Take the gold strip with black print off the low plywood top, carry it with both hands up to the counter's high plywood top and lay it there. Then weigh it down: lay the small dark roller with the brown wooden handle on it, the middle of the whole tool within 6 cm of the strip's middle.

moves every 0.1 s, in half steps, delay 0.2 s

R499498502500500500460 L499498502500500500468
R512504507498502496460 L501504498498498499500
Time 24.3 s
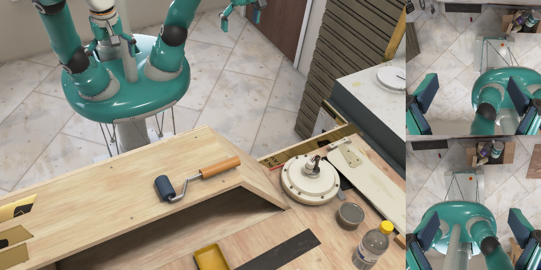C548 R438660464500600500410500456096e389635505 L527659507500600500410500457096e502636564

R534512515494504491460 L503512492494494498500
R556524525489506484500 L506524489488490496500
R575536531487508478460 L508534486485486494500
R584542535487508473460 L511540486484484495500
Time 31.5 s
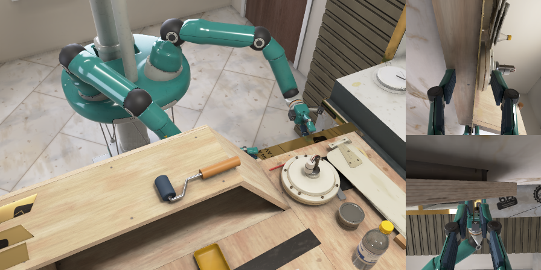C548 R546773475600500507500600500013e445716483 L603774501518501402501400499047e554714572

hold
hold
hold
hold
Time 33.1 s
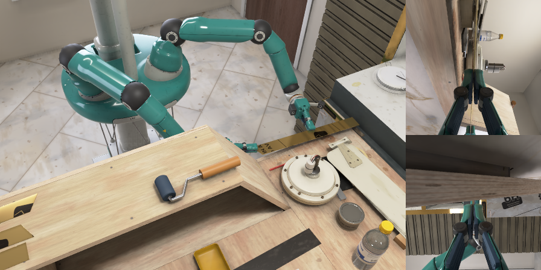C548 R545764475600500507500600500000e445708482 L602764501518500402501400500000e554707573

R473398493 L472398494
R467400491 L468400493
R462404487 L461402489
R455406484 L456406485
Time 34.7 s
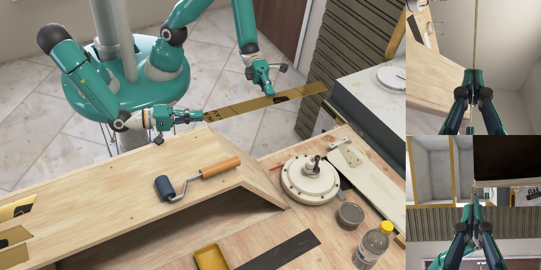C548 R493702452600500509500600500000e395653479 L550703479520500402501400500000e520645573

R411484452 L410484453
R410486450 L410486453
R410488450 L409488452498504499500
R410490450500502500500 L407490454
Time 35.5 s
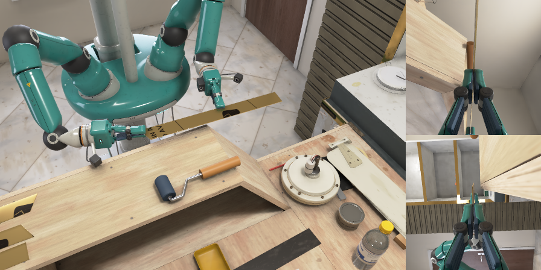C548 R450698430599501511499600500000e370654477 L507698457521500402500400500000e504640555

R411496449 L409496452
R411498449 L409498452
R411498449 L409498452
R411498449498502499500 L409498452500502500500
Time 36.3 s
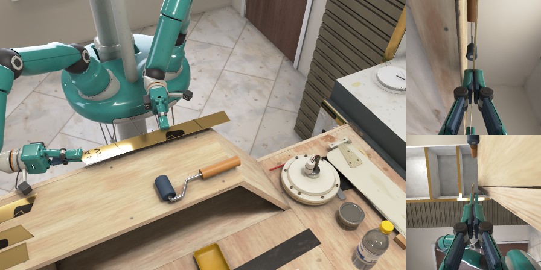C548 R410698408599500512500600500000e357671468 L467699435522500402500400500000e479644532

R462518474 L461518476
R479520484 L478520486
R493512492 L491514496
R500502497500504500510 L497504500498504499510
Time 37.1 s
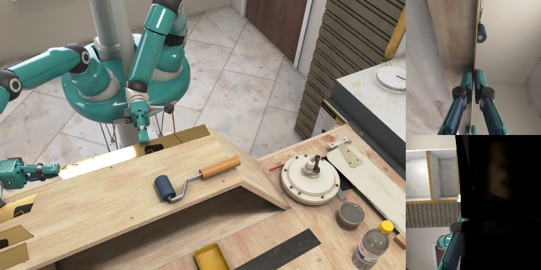C548 R401704402599500510500600500014e354682464 L457704430521500402500400500009e472649525

R500496503
R498496506500502500500 L500498503500502500500
R486496525500510500500 L494498515500506500500
R477496548500520500500 L489496529500508500500
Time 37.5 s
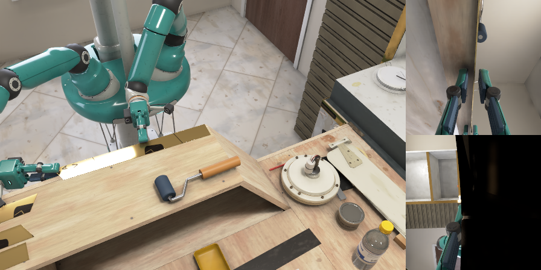C548 R401704402600500510500600500016e354681464 L457704429520500402500400500016e472649525

R482488551500524500500 L486486529499508502500
R501476533500528500500 L492476517
R518478506500530500500 L502478497
R534488481499530502500 L509486482
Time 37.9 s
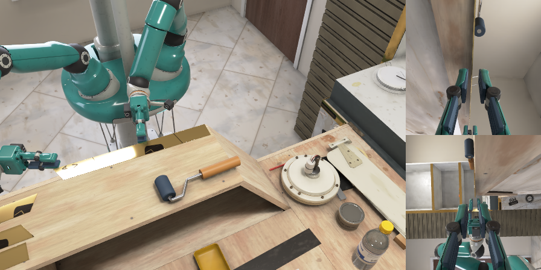C548 R398701411600499491501600500016e349664477 L455702434515500401500400500016e473646528

R535496466502530501500 L511494476
R527496467500532500500 L511498478
R514498478500526500500 L508498486
R506498492500512500500
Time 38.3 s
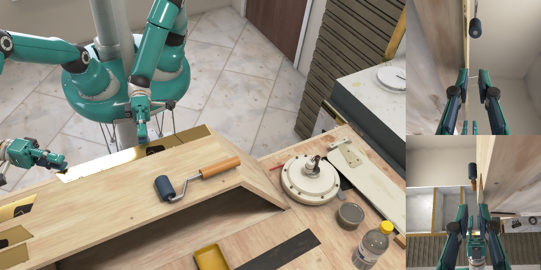C548 R404700406596500470500600500016e351658481 L457700430515500401500400500016e474646528

R500498497500504500500
R500498497
hold
R496500505 L501500508
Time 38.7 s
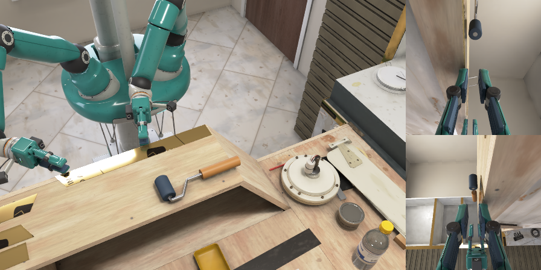C548 R405700404593500462500600500016e352655483 L457700429515500401500400500016e475647527

R493504520 L505506526500502500500
R500492537503502502503 L518512546500508500500
R519464544507506508500 L541512558498514499500
R545446541510512513500 L562512561500516500500
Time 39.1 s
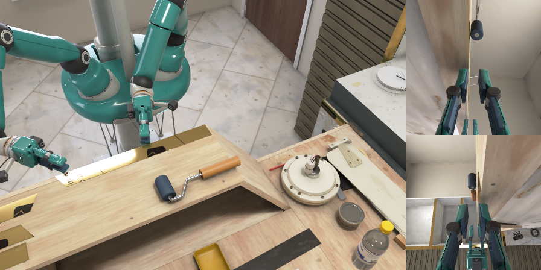C548 R405701407592500462500600501016e351654484 L458702433514500401500400500016e475646528

R567448535515518516500 L573512557500518500500
R576458522517522518500 L576510549500520500500
R583468502517526518500 L578508543500520500500
R586478484514526518500 L579508541500520500500
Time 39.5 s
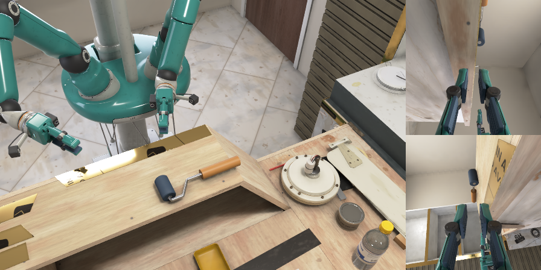C548 R416691415587513452491599511019e355642498 L472705445501500400500400500016e490644535

R589486471514526518500 L580506540500520500500
R592490464514526518500 L574506535500518500500
R595492463512524517500 L561504528500516497500
R595492466512524517500 L547502520500512497500
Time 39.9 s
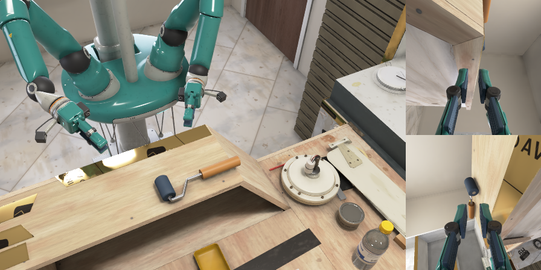C548 R438687409571533437480594526019e365637503 L492707455484500401501400500016e510645549

R596494472512522517500 L532500514500508500500
R598494478514520518500 L520498510500506500500
R599496484515520516500
R600498492517520518500 L502498501
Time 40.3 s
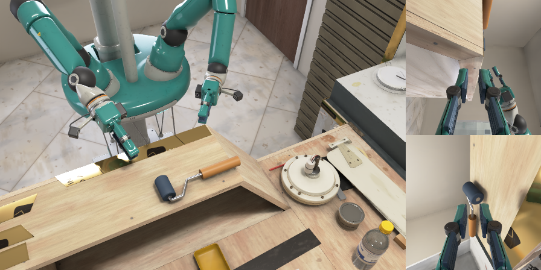C548 R457686404556546431474589538019e376639497 L500708459478500402500400500016e515646553

R598500498517520518500
R589504504517518518500
R569506504515516514500
R546504502513512510500
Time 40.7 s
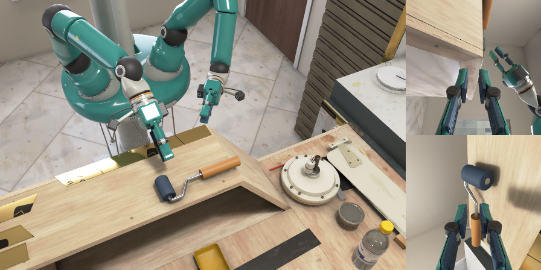C548 R479686403539562432470579554019e399645490 L500708459477500403500400500016e515647554

R528502499508510506500
R514500498505506504500
R504498501
hold
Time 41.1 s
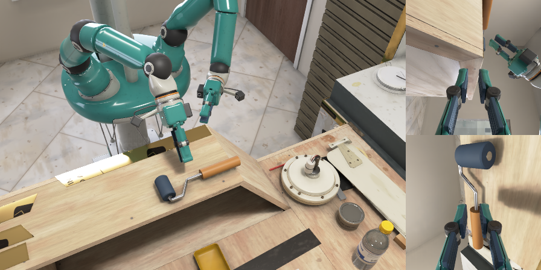C548 R488688403528570435469571563019e416655487 L500708459477500403500400500016e515647554

hold
R500496500
hold
hold
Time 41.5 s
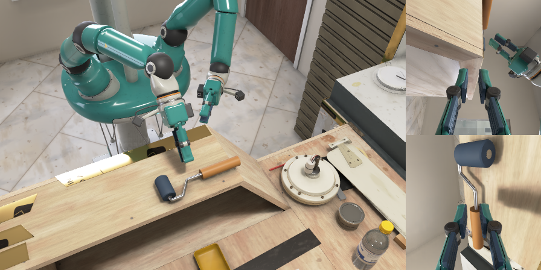C548 R489688403528571435470571564019e418656486 L500708459477500403500400500016e515647554

R502510491502498501500
R506522479503496502500
R510532470506496502500
R511534466506496502500
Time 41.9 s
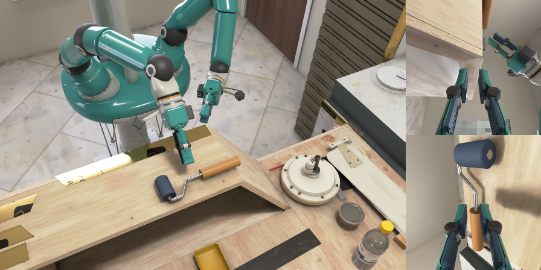C548 R489690401528572436468570564019e418657486 L500708459477500403500400500016e515647554

R507528473503496502500
R505518486502496501500
R502508494
R501504496
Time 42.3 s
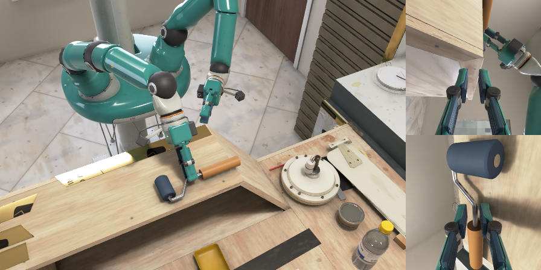C548 R491698394529574440465567566019e425669480 L500708459477500403500400500016e515647554

hold
R501506498
R501504498500500500481
R501504498
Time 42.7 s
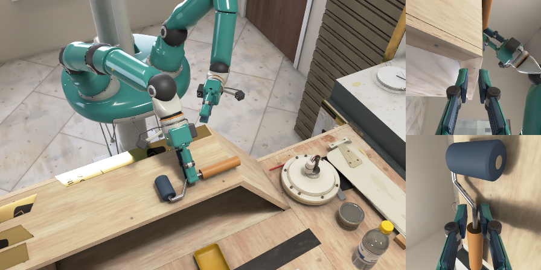C548 R491698394530574440465567565019e425670479 L500708459477500403500400500016e515647554

hold
hold
hold
hold
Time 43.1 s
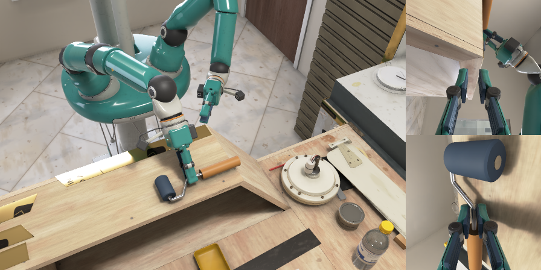C548 R492698394530574440465567565008e425670479 L500708459477500403500400500016e515647554

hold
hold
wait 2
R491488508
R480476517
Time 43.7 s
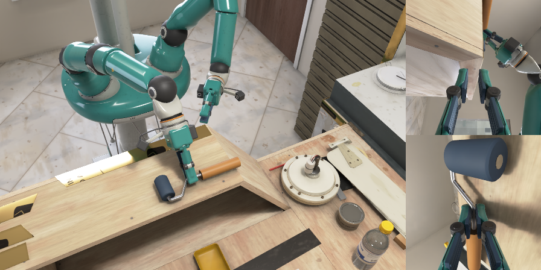C548 R492699394530574440465567565007e425670479 L500708459477500403500400500016e515647554

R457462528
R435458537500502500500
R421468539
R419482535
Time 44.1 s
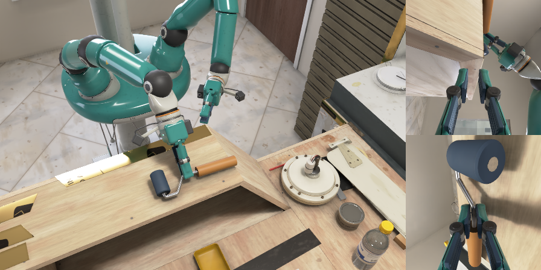C548 R487695397529574440465567565009e418661482 L500708459477500403500400500016e515647554

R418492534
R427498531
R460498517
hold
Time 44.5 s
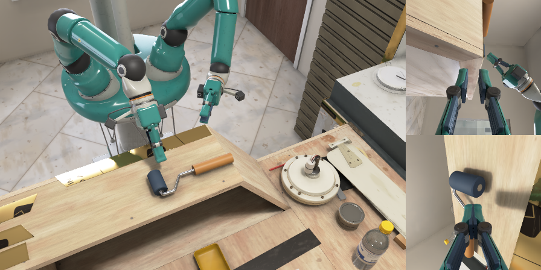C548 R469690405529574439465567565000e400646489 L500708459477500403500400500016e515647554

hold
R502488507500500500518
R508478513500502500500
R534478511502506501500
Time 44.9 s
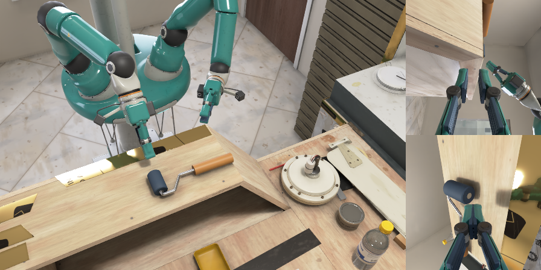C548 R465690407529574440465567566000e395643491 L500708459477500403500400500016e515647554

R563486499503508502500
R574496488504508501500
R569502484503508500500
R553502489502506501500
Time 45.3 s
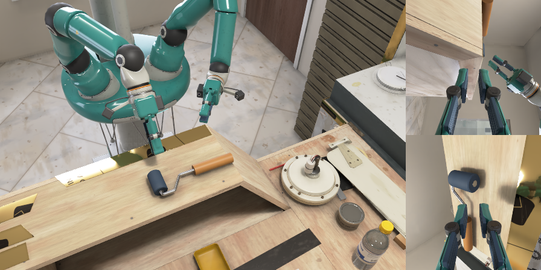C548 R474687408525576440468565568018e407648489 L500708459477500403500400500016e515647554

R536500492
R519498494500502500500
R506498499
hold
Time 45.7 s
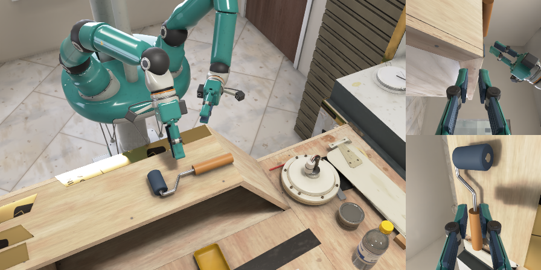C548 R485688405523577440470564571018e419657486 L500708459477500403500400500016e515647554

hold
R502508491500498500500
R503524480502494501500
R506534472506494502500
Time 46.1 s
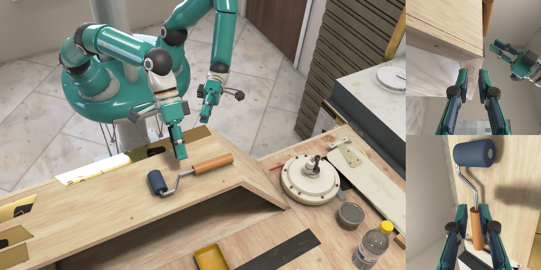C548 R485688405522577440470564571018e419657486 L500708459477500403500400500016e515647554

R506534472506494502500
R504528478503494502500
R502516487502496501500
R500510493
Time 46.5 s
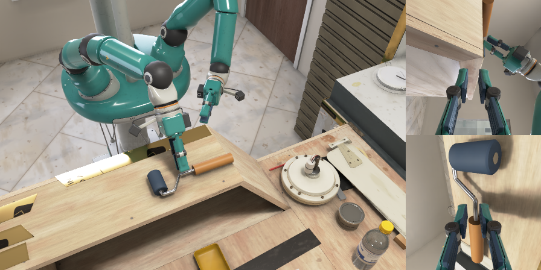C548 R486695399524579444466561572018e422664482 L500708459477500403500400500016e515647554

R501506498
R500502500
hold
hold
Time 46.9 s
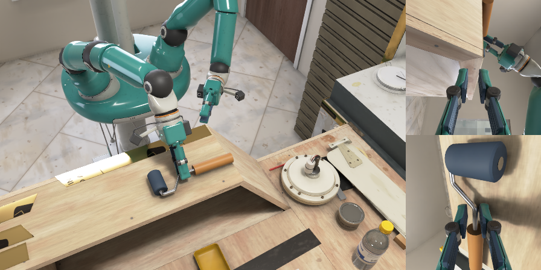C548 R486698397524580445465560572018e423667480 L500708459477500403500400500016e515647554

R501502498500500500482
hold
hold
hold
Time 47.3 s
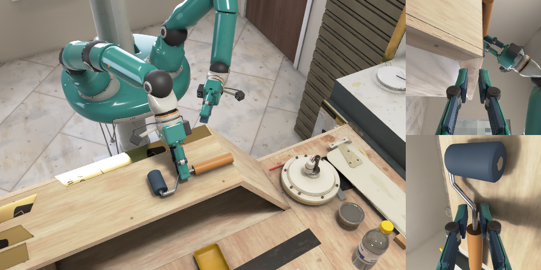C548 R486698397525580445465560572018e423667480 L500708459477500403500400500016e515647554

hold
R499496502
hold
hold
